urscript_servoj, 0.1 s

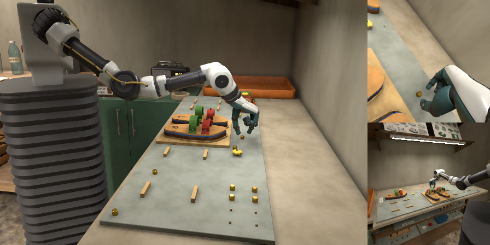R joints 45 29 57 28 -67 -12, 618 -491 47, 0 0 -100, 100 -9 0, 14, tips 15 26 124, 15 67 126, 6 44 74, -10 40 66, -21 39 59. Torso joints 349. Base. Camera 85 -1373 429, 31 89 -33, 94 -33 -1
servoj([0.7939, 0.5075, 0.9926, 0.4958, -1.1704, -0.2019])
rq_move(217)
set_thumb([0.015, 0.026, 0.124])
set_index([0.015, 0.067, 0.126])
set_middle([0.006, 0.044, 0.074])
set_ring([-0.010, 0.040, 0.066])
set_little([-0.021, 0.039, 0.059])
set_torso([0.349])
set_base([0.000, 0.000, 0.0000])

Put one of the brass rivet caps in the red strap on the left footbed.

servoj([0.7735, 0.4915, 0.9858, 0.4871, -1.1413, -0.1990])
rq_move(218)
set_middle([0.006, 0.043, 0.074])
